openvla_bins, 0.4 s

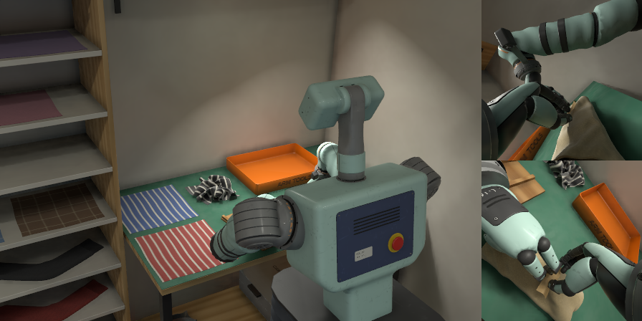R 262 151 1885, 17 97 15, -52 -4 85, 24, tips 13 21 104, 18 58 105, 3 57 105. L 245 167 1857, 56 49 67, -61 79 -6, 2, tips 13 -32 104, 18 -46 105, 3 -47 105. Base. Camera 1013, 2 -90 -44

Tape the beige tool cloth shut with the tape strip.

128 131 130 128 128 128 77 128 128 128 128 128 128 128 128 128 128 128 128 128 128 128 20 128 128 128 128 128 128 128 128 128 128 128 128
